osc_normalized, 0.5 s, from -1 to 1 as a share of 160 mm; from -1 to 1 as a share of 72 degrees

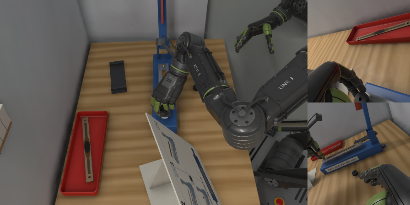R 276 78 133, -34 81 -47, 94 34 -10, 96, tips 15 -12 123, 21 106 124, 4 106 125, -13 107 122, -28 104 102. L 390 467 102, -1 0 -100, -7 -100 0, 20, tips 15 -28 125, 24 -63 125, 6 -63 126, -10 -43 56, -22 -41 51. Base. Camera 25 915 839, 42 -47 -78, -78 -63 -5

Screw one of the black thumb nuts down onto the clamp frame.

[0.000, 0.000, 0.000, 0.000, 0.000, 0.000, -1.00, 0.000, 0.000, 0.000, 0.000, 0.000, 0.000, 0.000, 0.000, 0.000, 0.000, 0.000, 0.000, 0.000, 0.000, 0.000, 0.004, 0.001, -0.050, -0.001, 0.001, -0.014, 0.90, 0.000, 0.000, 0.000, 0.000, 0.000, 0.000, 0.000, 0.000, 0.000, 0.000, 0.000, 0.000, 0.000, 0.000, 0.000, 0.000, 0.000, 0.000]
